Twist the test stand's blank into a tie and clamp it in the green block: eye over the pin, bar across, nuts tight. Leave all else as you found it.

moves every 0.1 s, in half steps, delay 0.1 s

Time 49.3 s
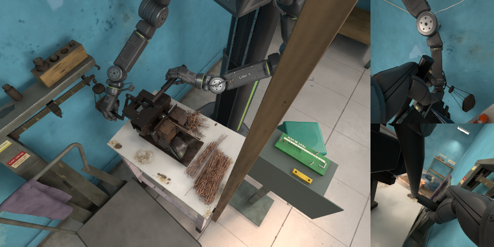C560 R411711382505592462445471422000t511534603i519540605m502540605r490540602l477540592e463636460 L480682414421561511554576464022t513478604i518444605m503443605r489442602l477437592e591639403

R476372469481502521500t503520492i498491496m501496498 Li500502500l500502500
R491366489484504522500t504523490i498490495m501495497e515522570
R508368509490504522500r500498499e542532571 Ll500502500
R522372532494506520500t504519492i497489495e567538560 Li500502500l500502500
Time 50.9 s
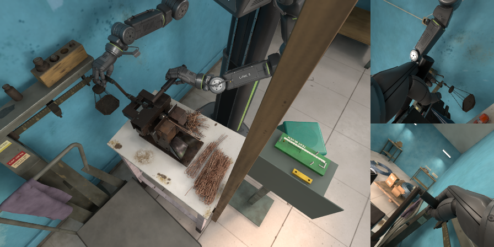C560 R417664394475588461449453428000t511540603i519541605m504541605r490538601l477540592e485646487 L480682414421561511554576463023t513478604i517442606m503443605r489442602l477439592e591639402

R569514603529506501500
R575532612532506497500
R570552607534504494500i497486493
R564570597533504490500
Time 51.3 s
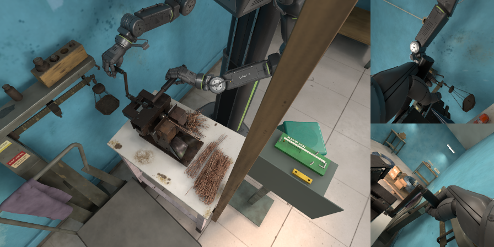C560 R427667410473593475446464424000t511540603i518539605m504541605r490538601l477540592e497645498 L480682414421561511554576463023t513478604i518443605m503443605r489442602l477439592e591640402

R557586582531502486500
R549602568530500483500
R537612549524500481500i498488494
R525620533522498480500 Li499503499l499501500
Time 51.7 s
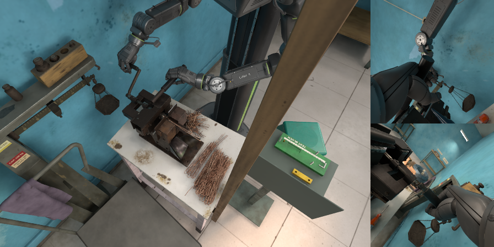C560 R436681424481598493443483419000t511541603i518539604m504542606r490538601l477540592e503643505 L480682414421561511554576463023t513478604i518443605m503443605r489442602l477439592e591640402

R512624512515498478500t504517491i498489494
R499630494509498476500
R484626472503500477500t504513494i499493497m500495497r500502501l500504500 Ll500501500
R473618453497500477500t504517492i498489495m501493496r501500500l500503500
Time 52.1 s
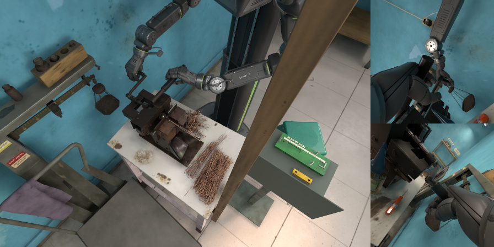C560 R439702426494600501443497418000t511541602i518539604m503542606r490538601l477540592e498644501 L480682414421561511554576463022t513478604i517444605m503443605r489442602l476439592e591640402

R456598430489500481500m501493496l500499500 Li500502500
R440580408487500480500r500499500l500498500
R426554390483500481500t504514494i498491496m500494497r500501500 Li501502500l501501500
R427538388480500485500t502505498i500497499m499497499r499502501 Li501502500
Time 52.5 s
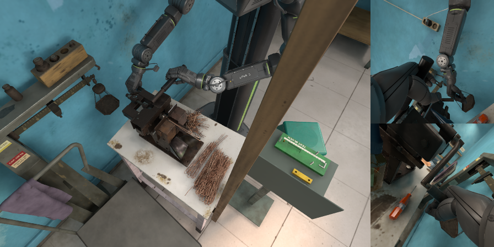C560 R433720416504600494443497418000t511541603i518538604m504542606r490538601l477540592e484645488 L480682414422561511554576463023t513478604i517443605m503443605r489442602l476438592e591640402

R426512384474500490500t501499500i499500500m499498500e399472387
R423490387470500496500i499501500e409462385
R422464390468500501500t500501499m500499499
R423444394468500507500t501502499m500499499
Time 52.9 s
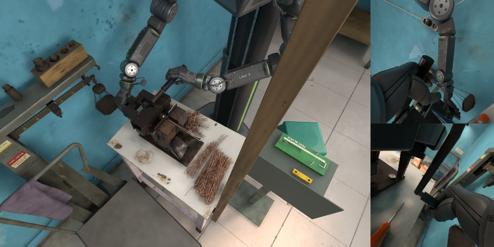C560 R423723400510598481443490418000t510538603i519538604m503541606r489540602l477540592e471642474 L480682414421561511554576463023t513478604i518443605m503443605r489442602l477438592e591640402

R433424405470500511500t502506498i500499500m500498499
R442408416471498515500t503514495i499495498m501496498r500499499
R452390436474498516500t504521491i498491496m501494497r501498499 Ll500501501
R464378452477500518500i497489495
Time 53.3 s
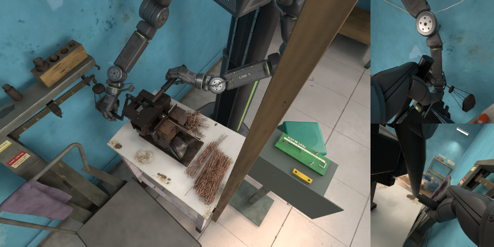C560 R411711382504592462445470422000t511539603i520539604m503541606r489540601l477540592e464636460 L480682414421561510554576463023t513478604i518443605m503443605r489442602l477438592e591639403

R477370473481502521500t504517492i498488494 Li499503500
R492368492484504522500t507518492i501488494m502493496
R510370513490506522500
R523374534494508522500
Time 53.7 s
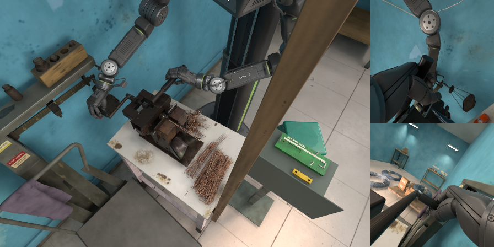C560 R406690376493588452448456426000t510540603i517538604m502541606r490538601l477540592e465639470 L480682414421561510554576463023t513478604i517442606m503443605r489442602l477437592e591639403

R536386554502510521500e571536569
R546398572508512518500e576530570
R555418587513512516500e579524572 Ll500502499
R563436601519512514500t503515493e574516581
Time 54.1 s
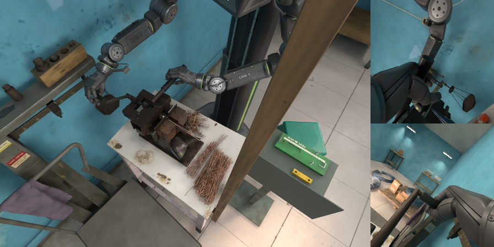C560 R411671383481587454450451429000t511541602i519539604m503542606r490538601l477540592e478644480 L480682414421561510554576463023t513478604i517443606m503443605r489442602l477438592e591639403

R571460609524510511500e574510586 Ll500502499
R573484614527510508500 Li501504499l500502500
R575510613529508503500
R574530612532508497500
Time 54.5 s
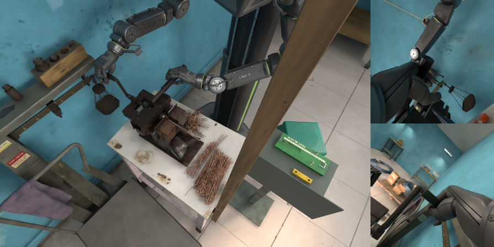C560 R421664401474591467448458426000t511541602i518538604m503542606r490538601l477540592e490645493 L480682414421561510554576463023t513478604i518443605m503443605r489442602l477439591e591640402

R571552604534506494500t504516492i498490496 Li500503500
R567570595533504490500
R557588582531502486500 Ll500501500
R549602568528500484500t505517492i499489495
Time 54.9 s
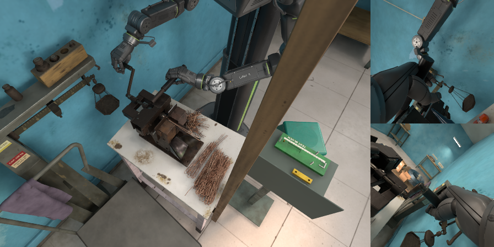C560 R432673418476596485444474421000t510541602i517538604m503542606r490538601l477540592e500643504 L480682414421561511554576463023t513478604i518443605m503443605r489442602l477439592e591640402

R537614549524498481500
R526622530521498478500
R511624510514498477500
R499630492508500477500
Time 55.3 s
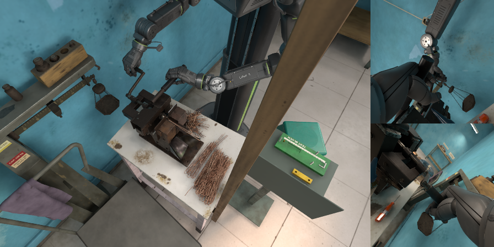C560 R438689426485599497443489419000t510541603i517538604m503542606r490538601l477540592e501642506 L480682414421561511554576463023t513478604i518443606m503443605r489442602l477439592e591640402

R485624470501500478500t503501500i500501500m501497498r499503501l500504500
R470614452498500479500t505517492i499490495m501492496r499500500l499500500 Li499503499
R453596427491500480500l500499500
R440576408487500480500t505518491r500499500
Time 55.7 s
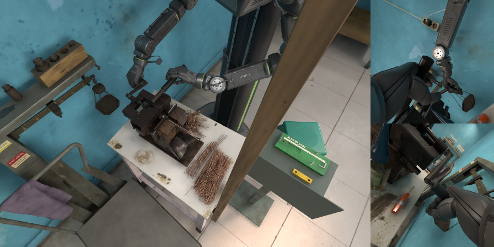C560 R438713424499600499443498418000t510540603i517538604m503542606r489539601l476542592e492645496 L480682414421561511554576463023t513478604i517443605m503443605r489442602l477439592e591640402

R434548402486500482500t505515493i499492496m501493496 Ll501500500
R444534417487500486500t503505498i501497499m501496498
R455516432488500492500t502499500i501500500m501498499r500501501
R463506444489500494500t501499500i500501500 Li501503500l500501501
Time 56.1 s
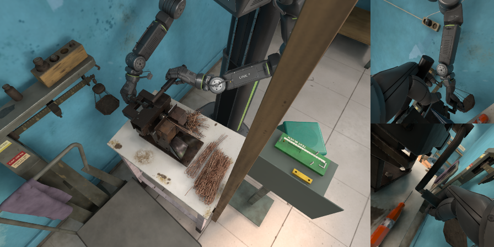C560 R429723409508599490443496418000t511540603i519538604m503542606r490539601l477540592e477644482 L480682414421561511554576463023t513478604i517443605m503443605r489442602l477438591e591639402

R474498461492500497500m500498499
R483496477
Rt501501499i501501500r500499500 Li500503500
Rt500501499m500499499 Ll500501500
